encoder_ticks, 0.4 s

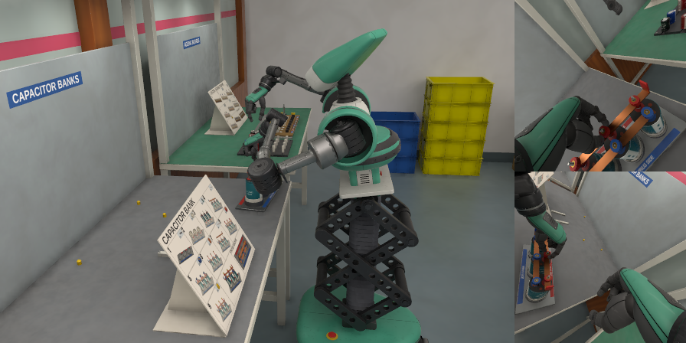R joints 60 81 -26 118 100 -77 -4, 448 -278 282, 2 1 -100, 76 64 2, 17, tips 15 25 124, 15 69 126, 6 44 74, -10 40 66, -21 39 59. L joints 73 19 -68 122 39 -99 65, 412 -67 159, -1 -1 -100, -94 34 0, 0, tips 4 -36 124, 26 -58 126, 7 -44 70, -9 -41 62, -22 -40 56. Torso joints 213. Base. Camera 85 1673 784, 17 -92 -36, -98 -17 -3
2732,2972,1754,3396,3189,1174,2001,17,15,25,124,15,69,126,6,44,74,-10,40,66,-21,39,59,2884,2269,1270,3436,2491,923,2788,0,4,-36,124,26,-58,126,7,-44,70,-9,-41,62,-22,-40,56,213,0,0,2048

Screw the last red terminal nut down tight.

2732,2972,1754,3396,3189,1174,2001,17,15,24,124,15,68,126,6,44,74,-10,40,66,-22,40,59,2884,2270,1270,3436,2491,923,2787,8,3,-30,124,27,-63,126,7,-44,70,-9,-41,61,-22,-40,56,213,0,0,2048
